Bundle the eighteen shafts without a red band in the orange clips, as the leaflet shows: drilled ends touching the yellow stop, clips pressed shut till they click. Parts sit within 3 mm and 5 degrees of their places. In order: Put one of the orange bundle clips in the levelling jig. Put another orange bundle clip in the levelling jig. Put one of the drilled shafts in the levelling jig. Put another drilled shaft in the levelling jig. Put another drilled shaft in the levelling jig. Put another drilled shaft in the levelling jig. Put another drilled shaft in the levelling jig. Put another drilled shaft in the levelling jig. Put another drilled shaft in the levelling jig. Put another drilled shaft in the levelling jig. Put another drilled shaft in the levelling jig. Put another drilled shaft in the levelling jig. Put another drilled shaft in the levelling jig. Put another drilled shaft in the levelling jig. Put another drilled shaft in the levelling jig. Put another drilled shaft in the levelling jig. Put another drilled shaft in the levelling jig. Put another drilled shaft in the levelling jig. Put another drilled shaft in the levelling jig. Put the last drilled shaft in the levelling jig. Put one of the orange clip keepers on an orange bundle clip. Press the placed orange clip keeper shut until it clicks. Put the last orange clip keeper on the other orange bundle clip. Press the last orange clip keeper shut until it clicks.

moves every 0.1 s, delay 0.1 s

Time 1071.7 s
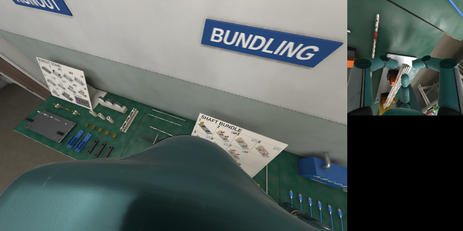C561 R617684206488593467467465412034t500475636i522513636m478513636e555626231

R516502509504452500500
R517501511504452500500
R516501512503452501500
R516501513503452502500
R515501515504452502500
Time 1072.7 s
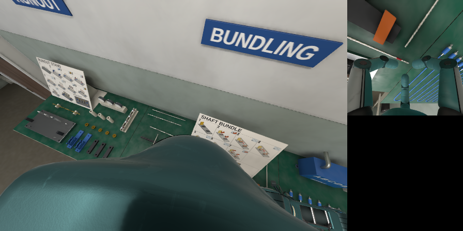C561 R632685223522597497597477489034t500475636i522513636m478513636e574607234

R504499521500452504500
R503499521499452503500
R502498521499452502500
R501499520498452502500
R503499519498452502500
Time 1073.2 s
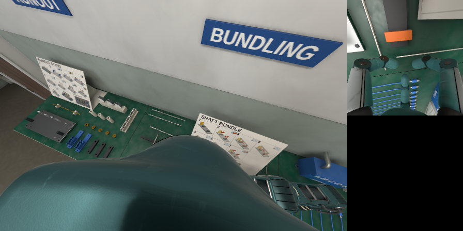C561 R634684234512599512569483570034t500475636i522513636m478513636e576606243

R503499519498452501500
R504499518498453501500
R504499516497453500500
R506498516497453500500
R505499515496453499500
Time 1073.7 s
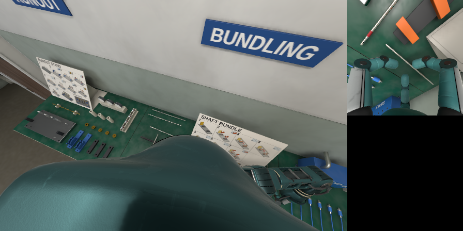C561 R636684243498599512488488599034t500475636i522513636m478513636e570614251

R506500514496453498500
R506503513496453497500
R507505513496454496500
R506510511496459496500
R505514509498466496500
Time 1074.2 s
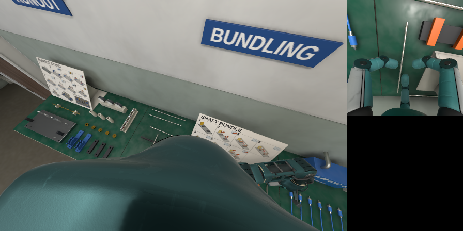C561 R640686250497600501418497557034t500475636i522513636m478513636e561623253

R503517506499477497500
R501517503500487498500
R500514501
R500509500500499499500
R500504500
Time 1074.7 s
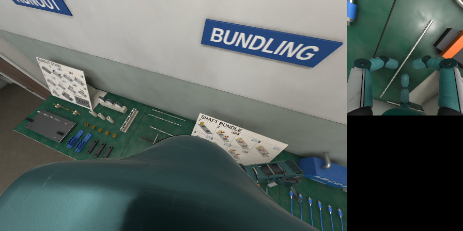C561 R641693252500600500407500536034t500475636i522513636m478513636e559625253

hold
hold
R500500500
R500501500t500503500i498499500m502499500
R499505500t500505500i496498500m504498500
R499508500501500500500t500505500
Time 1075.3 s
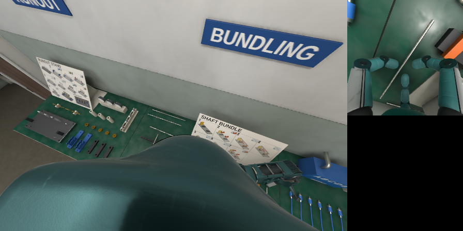C561 R641694252500600499407500536032t500476636i521512636m479512636e559625253

R499508500t500504500i496498500m504498500
R499506499t500503500i496498500m504498500
R500504499t500503500i496498500m504498500
R500503500t500503500i496498500m504498500
R500501500500501500500t500504500i496498500m504498500
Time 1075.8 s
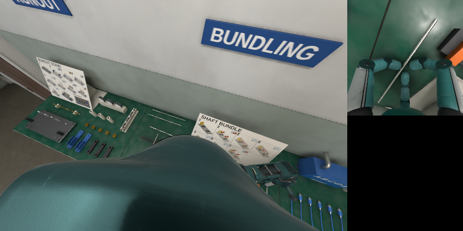C561 R640698252500600500407500536019t500482637i516509636m485509636e560624252

Rt500504500i496498500m504498500
Rt500504500i496498500m504498500
Rt500504500i496498500m504498500
Rt500504500i496498500m504498500
Rt500499500i496498500m504498500
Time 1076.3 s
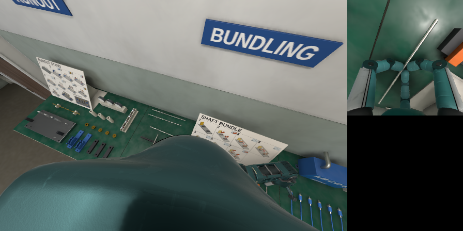C561 R640698252500600500407500537008t500488637i510506636m490506637e560624252

Ri495497500m505497500
Rm505497499
Rt500501499i499500499m501499499
R500499500t500504498i496498496m504498496
R500497500t500505498
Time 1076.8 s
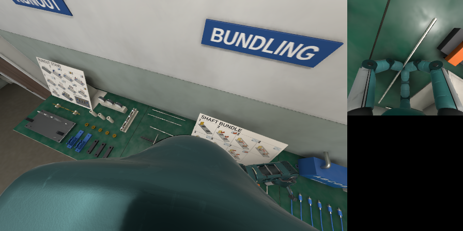C561 R640698252500600500407500536004t500486637i507504637m493504637e560624252

R501492500
R500489500
R498483499500503500500
R496478496500508500500
R494475491500518500500
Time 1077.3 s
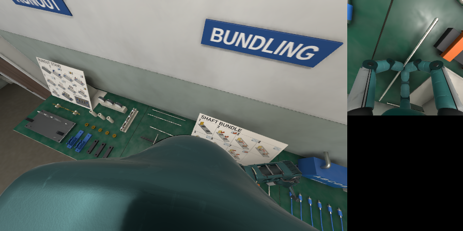C561 R640692251500600500408500540004t500487636i507504637m492504637e558626252

R491475487500528501500
R488478483500536501500
R487482481499541500500
R486489480499544500500
R487496481500543501500
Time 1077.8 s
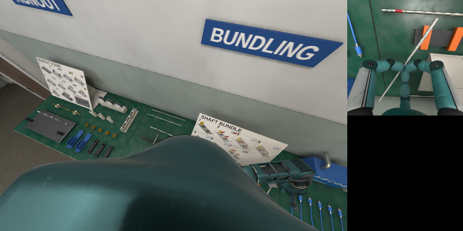C561 R634680243501600500447500585004t500487636i507504637m492504637e559625252

R489499484500536501500
R491500488499528501500
R494500493499517501500
R497500496500508501500
R499499498500503501500
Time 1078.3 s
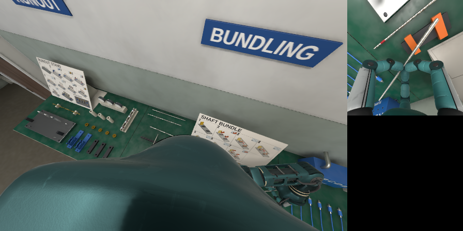C561 R629680237500600500496500600004t500487636i507504637m492504637e562622251

hold
hold
hold
R500497500
R500491500e499492500
R500483500e499484500
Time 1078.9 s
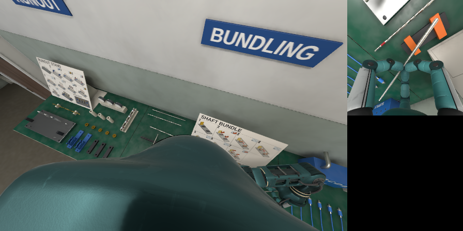C561 R629679236499600500498500600004t500487636i507504637m492504637e563621251

R500477500500500499500e499480500
R499474500e499480500
R499476500e500479500
R500480500e500478500
R500485500e500478500
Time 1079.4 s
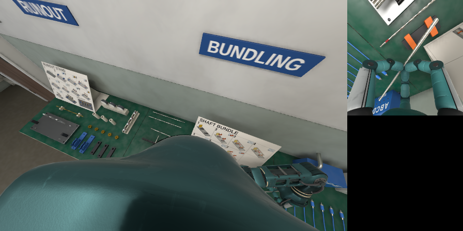C561 R629678236500600500498500600004t500487636i507504637m492504637e563621251

R500492500e500487500
hold
hold
hold
hold
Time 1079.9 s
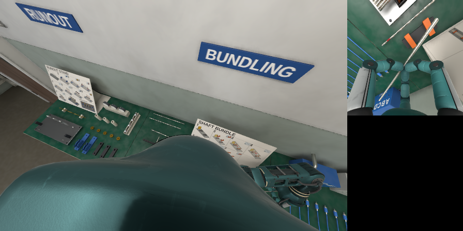C561 R629680236500600500498500600004t500487636i507504637m492504637e563622251

R500499500500502500500
R500500499500506500500
R500501495501514500500
R501502492501524500500
R501502490502534499500
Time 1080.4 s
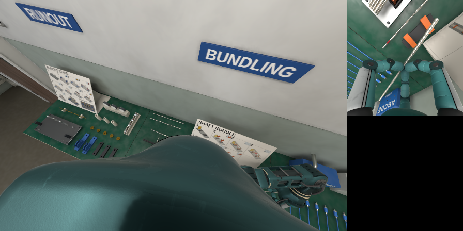C561 R629681234500600501519499598004t500487636i507504637m492504637e567618249

R501502489504542498500
R501502487505547497500
R501502487505549496500
R500502489504549496500
R500502491503550495500
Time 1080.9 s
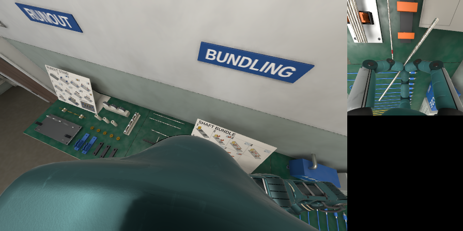C561 R630682229509599505586489550004t500487636i507504637m492504637e576605241

R500502492502550496500
R498503491501550497500
R497502490500550499500
R496503490500549500500
R495502488500548499500
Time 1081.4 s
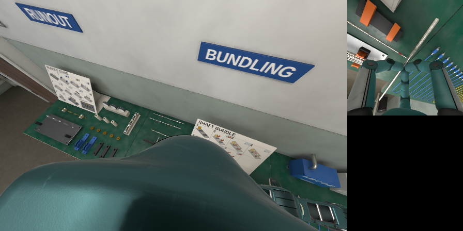C561 R629684224514599494591485460004t500487636i507504637m492504637e575606233

R492501486499547498500
R486500483498545498500
R481499481498543498500
R472498480499541499500
R464499480501540500500
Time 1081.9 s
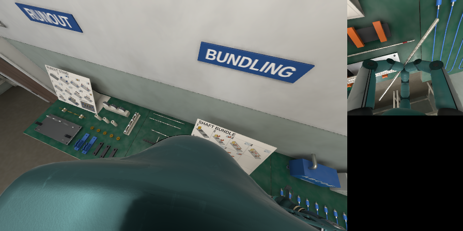C561 R620684214507598482531481407004t500487636i507504637m492504637e559622229

R453504481504538501500
R445509483508535501500
R444514488510530499500
R450517493511525498500
R465520497508517499500
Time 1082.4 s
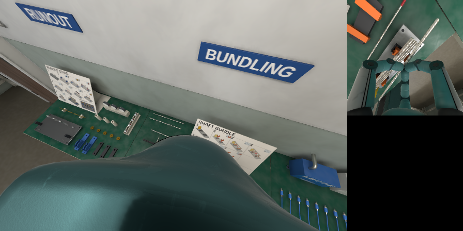C561 R593689207500600496472496404004t500487636i507504637m492504637e533638229

R480520499504509499500
R492517500502504500500
R498512500
hold
hold
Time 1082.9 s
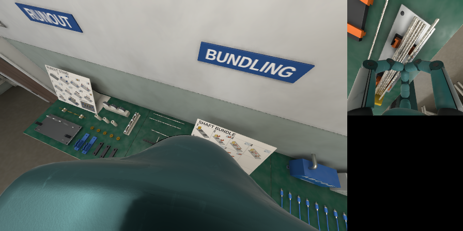C561 R587697207500600501463501407004t500487636i507504637m492504637e528640230

R500500500
R500500500
R500500500
R499502500499499500500
R499505500
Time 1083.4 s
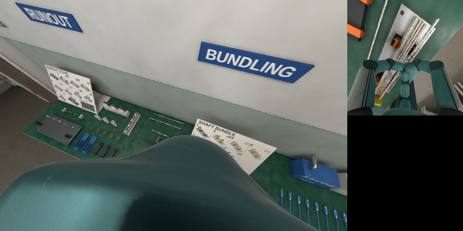C561 R587697207500600500464500407004t500487636i507504637m492504637e528640230

R498507501500499500500
R497507501500499500500
R497506501
R497505501
R497504501
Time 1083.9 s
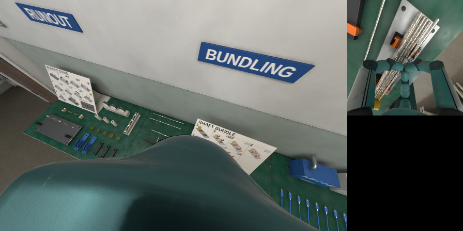C561 R586701208500600500465500406004t500487636i507504637m493504637e527640231

R497502501
R497500501
R496500502
hold
hold
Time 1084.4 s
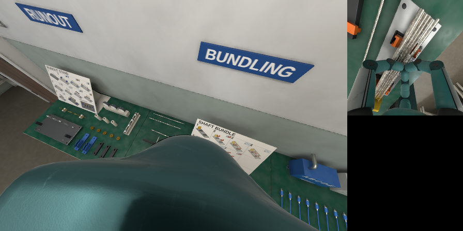C561 R585701208500600499465499406004t500487636i508504637m493504637e525641231

hold
R497500501t500503498i497498497m503498497
R498499501t500499499i502501498m498501498
R498496501t500495500i507504499m493504499
R499492501500499500500t500494501i509505500m491505500
R501487501497495501500t500495501m492505501
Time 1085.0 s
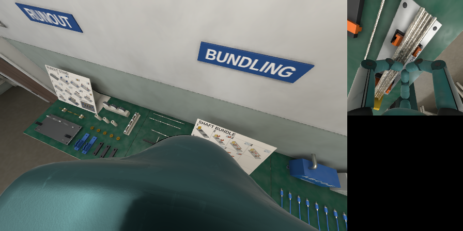C561 R585699208500600499465499406014t500483636i513507635m488507636e526641231

R504485503492490502500
R508487506484480503500m498501500
R510491510477471503500
R510496514473463500500
R509500516471458496500
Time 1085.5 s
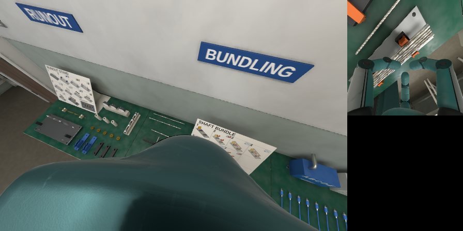C561 R589694211504594467507467406022t500481637i517510636m483510636e527641238

R507502519472455492500
R504503521476454489500
R500503523482453487500
R497501526488452487500
R494499529493453489500
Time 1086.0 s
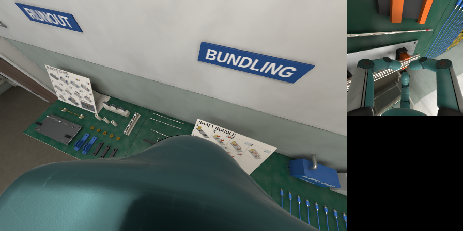C561 R592694223558571460558430459022t500481637i517510636m483510636e504645248

R491497531496453491500
R488496533498453495500
R484495534499453498500
R480493536500452500500
R475492538500451502500
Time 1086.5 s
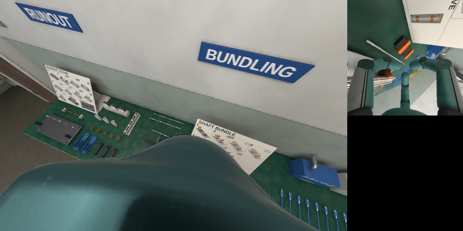C561 R585692242574564521562423517022t500481637i517510636m483510636e490644251

R471491538498449504500
R467491538496447504500
R462490537495446504500
R458490536494445503500
R456491532494445502500
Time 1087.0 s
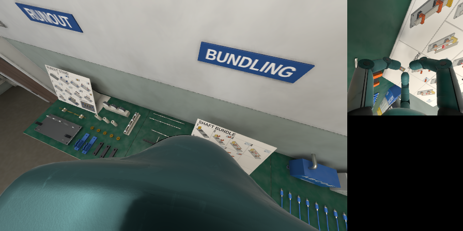C561 R565687264522572566522430568022t500481637i517510636m483510636e492644250

R454492528494445501500
R454492523495446500500
R455492519496446499500
R456493516497446499500
R458494513498447498500
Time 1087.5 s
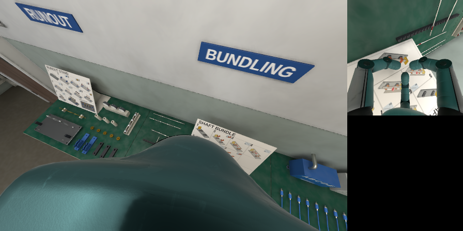C561 R538683276460579547450438560022t500481637i517510636m483510636e491644244

R461494511499448498500
R464495511499448497500
R466495512500448496500
R468495513501449496500
R470495517502452494500
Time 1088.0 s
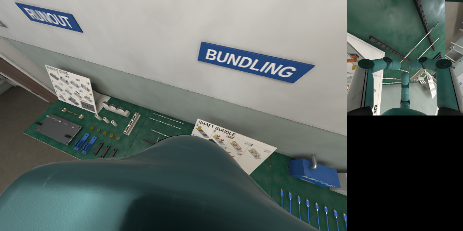C561 R519680280445583493418444491022t500481637i517510636m483510636e494644236

R472495521504455492500
R472496526506459490500
R472497531509464490500
R472498536511469490500
R473500540513474491500
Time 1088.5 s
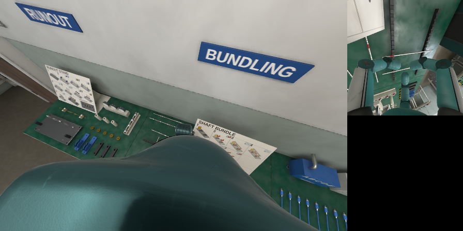C561 R505678294478593472439464430022t500481637i517510636m483510636e504644238

R473503544514479492500
R473506548514484494500
R475511551513488495500
R477518554512491496500
R478528558510495497500
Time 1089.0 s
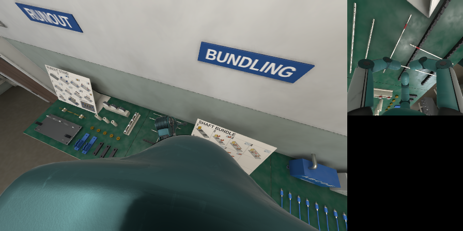C561 R492683320497599489461489409022t500481637i517510636m483510636e504645250

R481536559509498498500
R485540554507499499500
R488541546506500500500
R493536532
R496530518
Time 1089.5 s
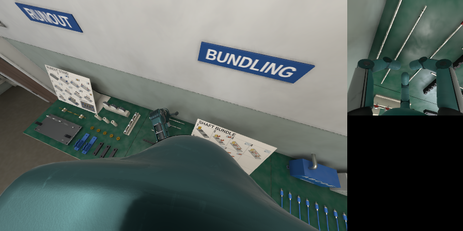C562 R484703345501600498464498407022t500481637i517510636m483510636e498642267

R499521508
R501513502502501500500
R501506501
hold
hold
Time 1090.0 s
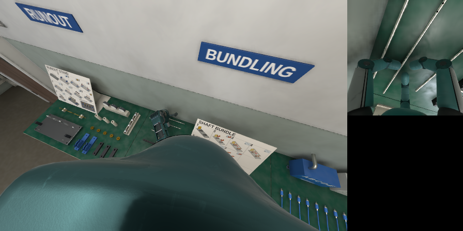C561 R484710348501600500463500407022t500481637i517510636m483510636e497642269

hold
R500504500500500501500
R500508500
R500509500
R500507500
R500505500
